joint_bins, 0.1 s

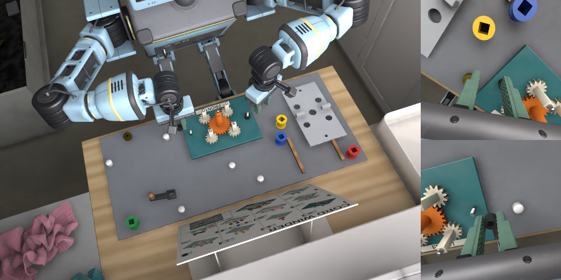R joints 136 38 -88 120 100 -93 83, 437 -133 84, 0 0 -100, -1 -100 0, 19. L joints 145 37 -99 116 -76 86 -75, 457 137 87, 0 0 -100, 47 -88 0, 33. Torso joints 247. Base. Camera 1017 -133 1062, -45 7 -89, 30 95 -8

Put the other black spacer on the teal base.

128 124 128 125 127 129 129 0 129 137 125 127 127 129 149 76 128 128 128 128
